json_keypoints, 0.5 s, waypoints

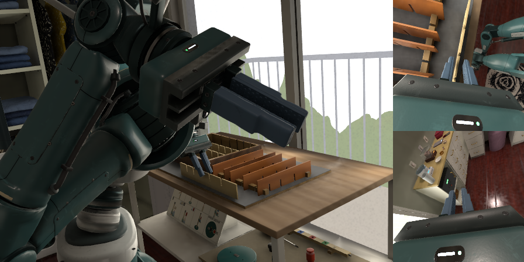R 124 -575 404, 59 -65 -48, -81 -53 -26, 15. L 291 288 62, 16 -54 -83, -96 -29 0, 22. Base. Camera -31 -857 479, 25 94 -23, 95 -28 -11
{"right": {"points": [53.9, -496.4, 461.9, 138.7, -565.2, 409.0, 110.1, -584.0, 399.6]}, "left": {"points": [271.7, 352.1, 160.9, 271.0, 281.5, 61.7, 311.5, 293.5, 61.8]}, "base": [0.0, 0.0, 0.000]}

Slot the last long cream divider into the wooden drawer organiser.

{"right": {"points": [54.0, -496.5, 461.6, 138.8, -565.3, 408.7, 110.2, -584.1, 399.3]}, "left": {"points": [272.2, 352.3, 152.6, 281.7, 284.8, 53.3, 301.1, 290.6, 53.3]}, "base": [0.0, 0.2, 0.000]}
